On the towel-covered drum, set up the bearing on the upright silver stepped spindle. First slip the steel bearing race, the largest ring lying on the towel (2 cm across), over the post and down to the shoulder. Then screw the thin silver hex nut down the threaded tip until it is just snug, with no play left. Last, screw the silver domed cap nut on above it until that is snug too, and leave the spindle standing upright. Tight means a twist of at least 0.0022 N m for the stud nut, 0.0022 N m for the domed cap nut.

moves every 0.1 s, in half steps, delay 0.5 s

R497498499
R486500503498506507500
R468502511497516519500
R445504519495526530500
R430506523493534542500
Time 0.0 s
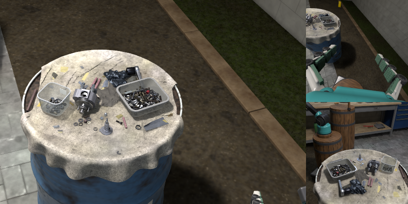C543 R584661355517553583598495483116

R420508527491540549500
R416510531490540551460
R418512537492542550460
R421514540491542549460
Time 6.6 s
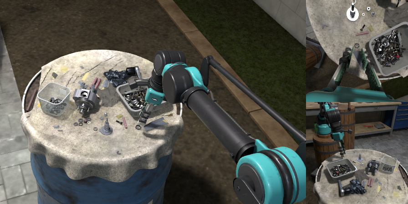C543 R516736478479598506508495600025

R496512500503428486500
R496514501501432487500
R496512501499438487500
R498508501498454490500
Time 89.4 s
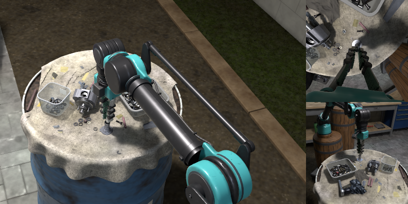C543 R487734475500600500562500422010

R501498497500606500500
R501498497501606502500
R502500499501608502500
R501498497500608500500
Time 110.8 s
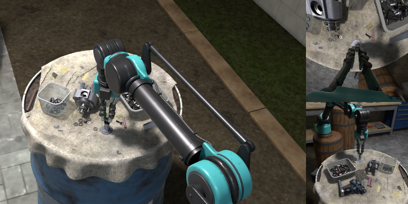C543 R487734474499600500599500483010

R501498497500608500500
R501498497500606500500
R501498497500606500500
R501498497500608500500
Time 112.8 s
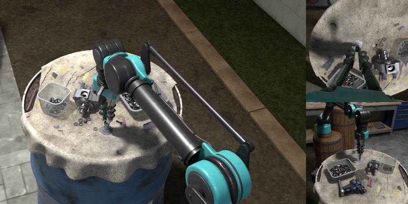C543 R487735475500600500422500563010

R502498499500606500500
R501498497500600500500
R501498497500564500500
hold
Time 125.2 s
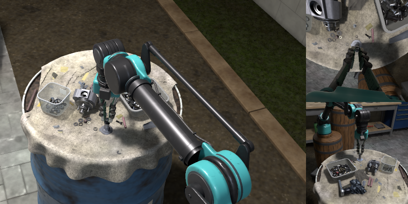C543 R487734475500600500599500483010

R501498497500608500500
R501498497500608500500
R501500497500606500500
R501500497500606500500
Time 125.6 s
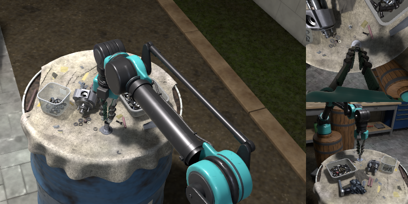C543 R487735475500600500588500452010

R501498497500608500500
R501498497500608500500
R502500499500606500500
R502498499500606500500
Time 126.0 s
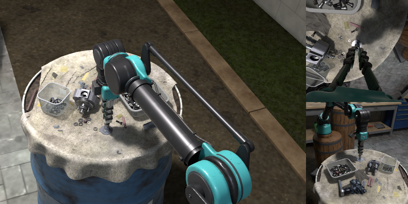C543 R487735475500600500526500403010

R501498497500608500500
R501500497500608500500
R501498497500608500500
R502498499500606500500
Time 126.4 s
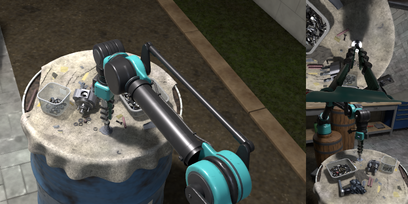C543 R487735474500600500449500414010

R501498497500606500500
R501498497500608500500
R501498497500608500500
R502498499500606500500
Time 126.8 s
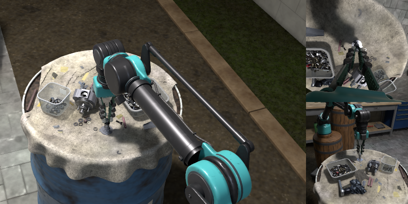C543 R487735474500600500403500478010

R501498497500606500500
R501500497500608500500
R501498497500608500500
R501498497500608500500
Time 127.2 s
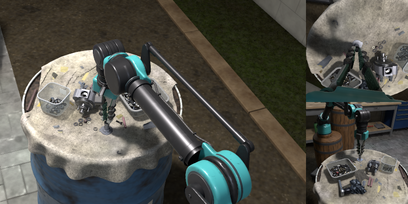C543 R487735474500600500416500555010

R501500497500606500500
R501498497500600500500
R501498497500562500500
R501498497500522500500
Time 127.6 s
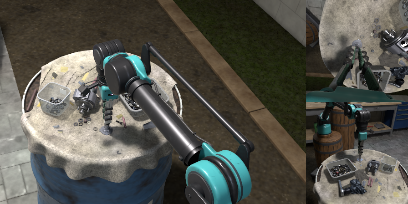C543 R487735475500600500481500598010

hold
hold
R501498497500498500507
hold
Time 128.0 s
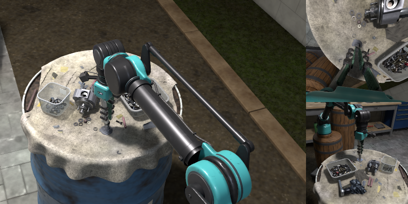C543 R487735475500600500556500583010

hold
hold
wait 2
R502496499500492500500
R502496499500456500500
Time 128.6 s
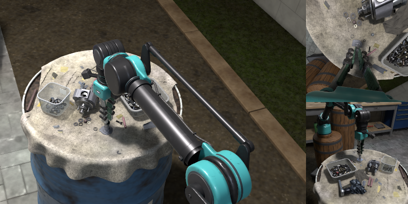C543 R487735475500600500564500576010

R501496497500416500500
R501496497502396499500
R501494497501392502500
R501494497500392500500
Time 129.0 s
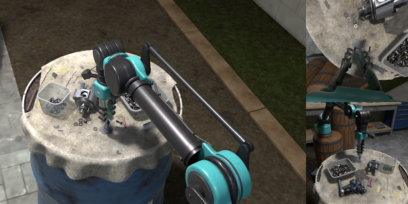C543 R487735474500600500564500577017

R501496497500394500500
R501496497500394500500
R504494499500392500500
R501494497500392500500
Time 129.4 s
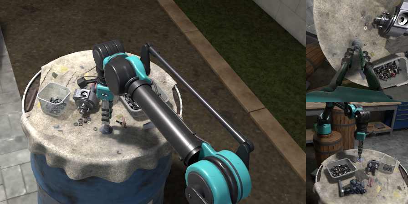C543 R487735475500600500507500600017

R501496497500394500500
R501496497502394499500
R501496497502392499500
R501496497500392500500
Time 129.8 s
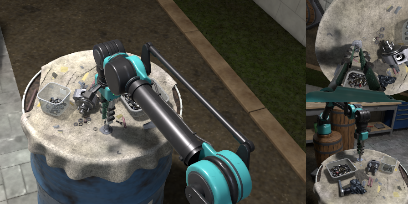C543 R487735475500600500433500574017

R501496497500394500500
R501496497500394500500
R501496497500392500500
R502496499500392500500
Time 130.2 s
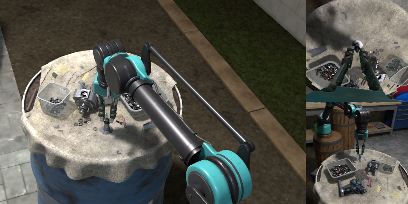C543 R487735475500600500400500503017

R501496497502394499500
R501496497502394499500
R501496497500392500500
R501496497500392500500
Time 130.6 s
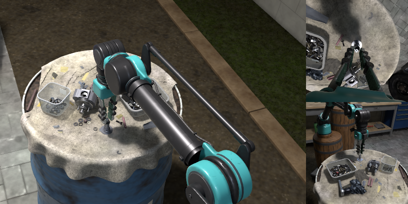C543 R487735474500600500429500430017

R501496497500394500500
R501496497500394500500
R502496499500392500500
R501496497502392499500
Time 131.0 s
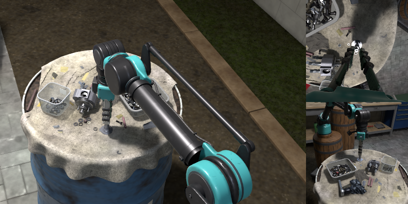C543 R487735475500600500501500400017

R501496497502400499500
R501496497500438500500
R502496499500478500500
hold
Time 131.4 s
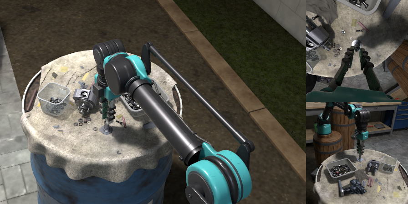C543 R487735474500600500573500431017

hold
R501496497500500500491
hold
hold
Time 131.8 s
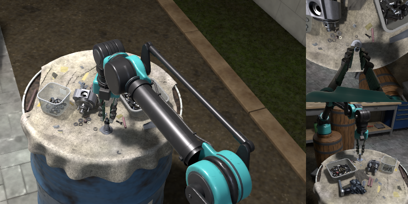C543 R487735475500600500598500483017

hold
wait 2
R501496497501508502497
R501498497501546502500
R501500497500584500500
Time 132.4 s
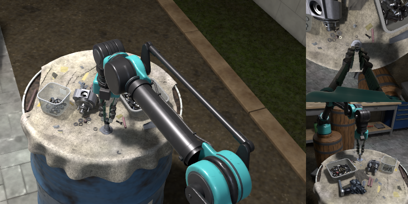C543 R487735475500600500599500483010

R501500497500602500500
R501498497500608500500
R501498497500608500500
R499500498500606500500
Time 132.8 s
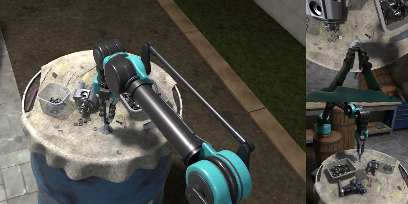C543 R487735475500600500598500481010

R501500497500606500500
R502498499500608500500
R502498499500608500500
R501500497500608500500
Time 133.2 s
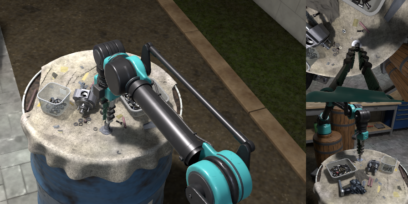C543 R487735474500600500562500422010

R501498497500608500500
R501498497500606500500
R502500499500606500500
R502498499500608500500
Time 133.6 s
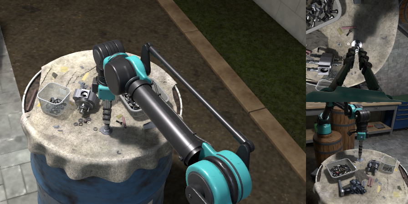C543 R487735475500600500487500401010

R501498497500608500500
R501500497500606500500
R501498497500606500500
R501498497500608500500
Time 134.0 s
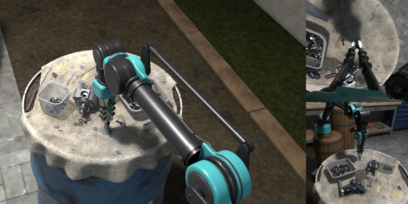C543 R487735475500600500419500441010

R501500497500608500500
R501498497500606500500
R501498497500606500500
R501498497500608500500
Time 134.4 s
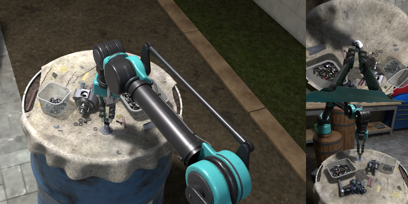C543 R487735475500600500402500517010

R501498497500608500500
R501500497500608500500
R501498497500606500500
R501498497501600502500
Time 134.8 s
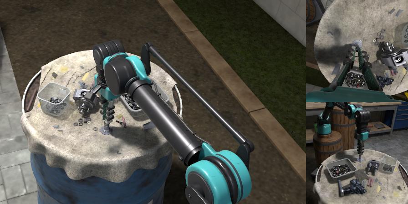C543 R487735475500600500444500583010

R501500497501562502500
R501498497500522500500
hold
hold
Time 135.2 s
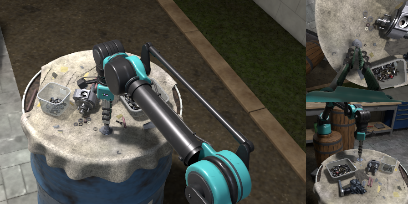C543 R487735475500600500522500598010

R501498497500498500507
hold
hold
hold
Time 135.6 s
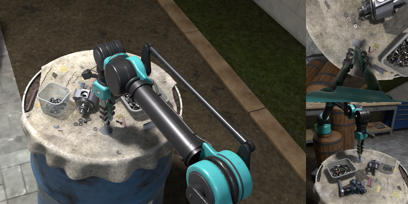C543 R487735475500600500564500576010

R501496497500492500500
R501496497500458500500
R502496499500420500500
R502496499500402500500
R501494497500398500500
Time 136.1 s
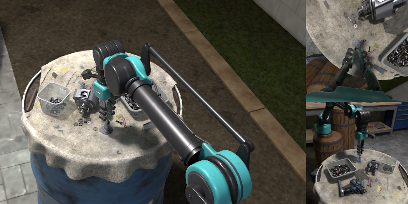C543 R487735475500600500564500576017

R501494497500398500500
R501494497500400500500
R501496497500400500500
R501496497500398500500
